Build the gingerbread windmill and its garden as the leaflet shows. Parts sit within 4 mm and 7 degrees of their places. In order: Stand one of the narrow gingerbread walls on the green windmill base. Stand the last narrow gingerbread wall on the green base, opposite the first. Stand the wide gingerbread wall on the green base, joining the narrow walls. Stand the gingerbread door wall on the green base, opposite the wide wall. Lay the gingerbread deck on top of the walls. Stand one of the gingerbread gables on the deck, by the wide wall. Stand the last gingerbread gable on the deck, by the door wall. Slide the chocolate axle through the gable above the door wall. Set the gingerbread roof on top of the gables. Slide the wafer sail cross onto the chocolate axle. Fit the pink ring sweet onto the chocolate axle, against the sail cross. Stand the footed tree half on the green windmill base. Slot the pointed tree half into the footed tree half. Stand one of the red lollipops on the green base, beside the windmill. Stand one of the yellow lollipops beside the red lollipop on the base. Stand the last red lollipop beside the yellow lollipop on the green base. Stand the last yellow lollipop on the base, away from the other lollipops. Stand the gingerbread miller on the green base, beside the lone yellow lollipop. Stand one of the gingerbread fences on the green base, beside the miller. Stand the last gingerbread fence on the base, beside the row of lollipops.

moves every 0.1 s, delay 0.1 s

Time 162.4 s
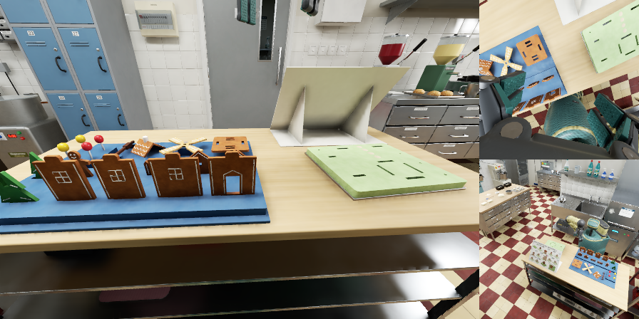C528 R516478350499600499580500440112e585478271 E537529

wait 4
Re503496499
hold
Re505494500
R500501500e506494500
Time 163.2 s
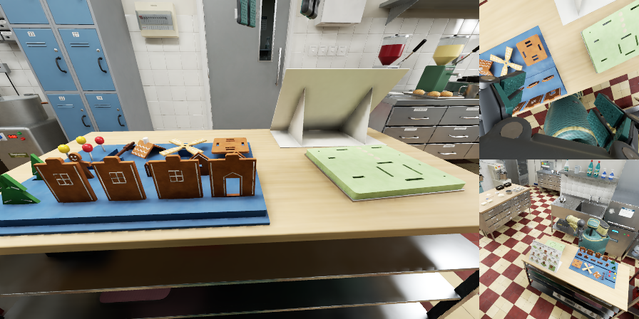C528 R516480350500600499580500440112e586478271 E537529

Re506493500
Re506494500
Re506492501
Re507491501
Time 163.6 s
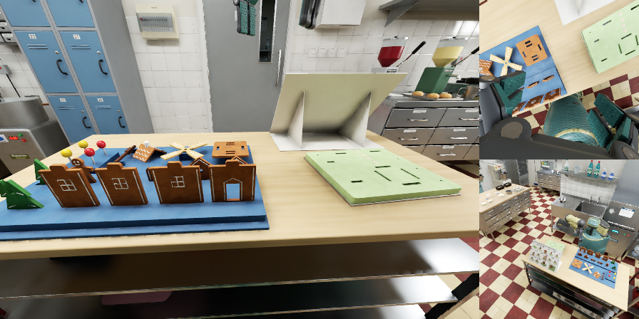C528 R516484350500600499580500440112e588479271 E537529

Re507491501
Re507490501
Re508489500
Re508488501
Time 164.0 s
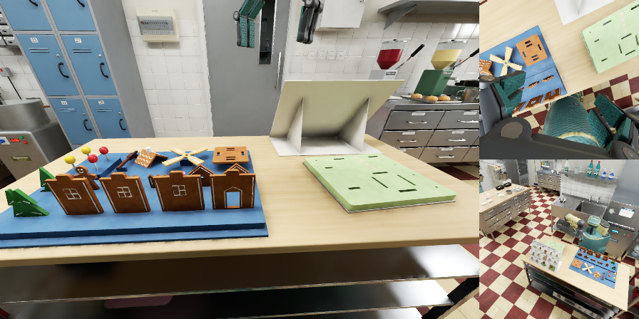C528 R516489350500600499580500440112e591481271 E537529

Re509488501
Re509488501
Re508487501
Re508486501
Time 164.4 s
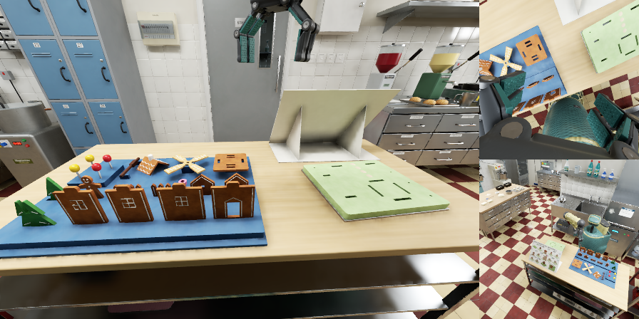C528 R516497350500600499580500440112e595483272 E537529

Re509486502
Re509486502
Re509486502
Re508486502
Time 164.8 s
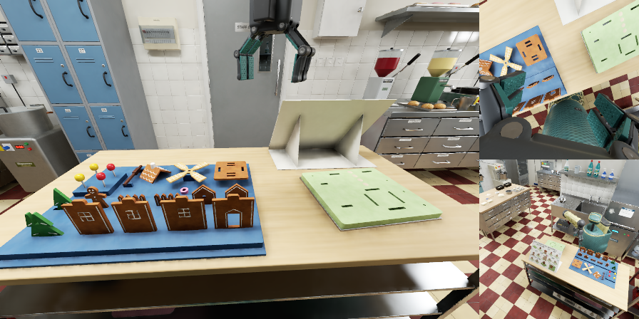C528 R516506350500600499580500440112e599485272 E537529

Re507486502
Re507486502
Re507486502
Re507486502
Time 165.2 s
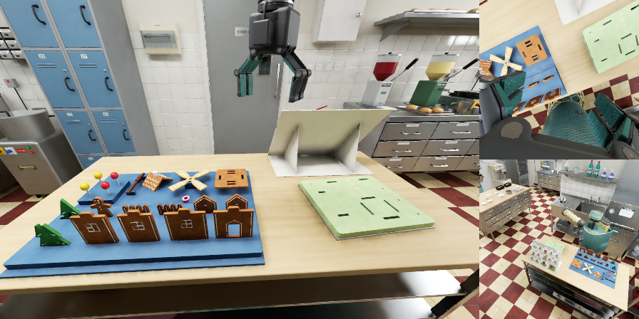C528 R516514350500600499580500440112e602488273 E537529

Re507486503
Re507486503
Re507486503
Re506486503
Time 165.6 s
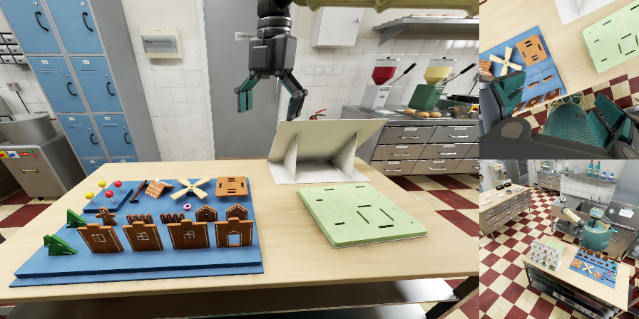C528 R516523350500600499580500440112e605490274 E537529

Re506486502
Re505486503
Re505486503
Re505486503
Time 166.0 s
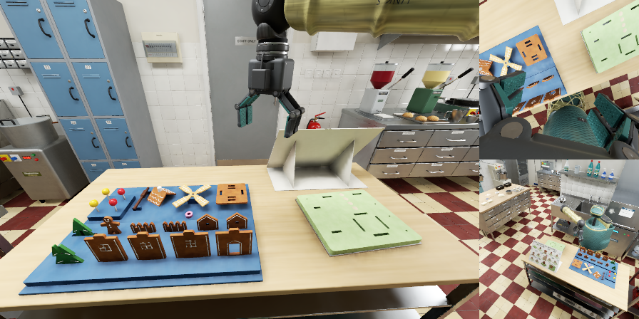C528 R516532350500600499580500440112e607493276 E537529

Re505487503
Re505487503
Re505487503
Re505487503
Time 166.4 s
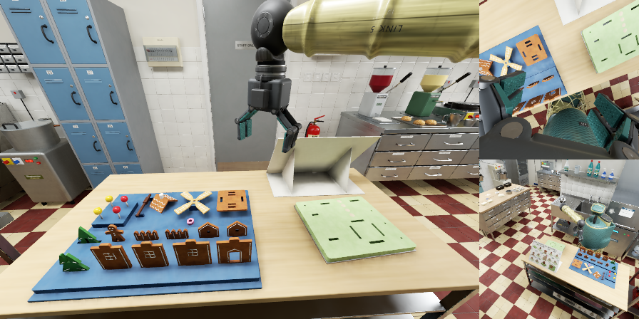C528 R516541350500600499580500440112e609496277 E537529

Re504487503
Re504487503
Re504487503
Re504487504
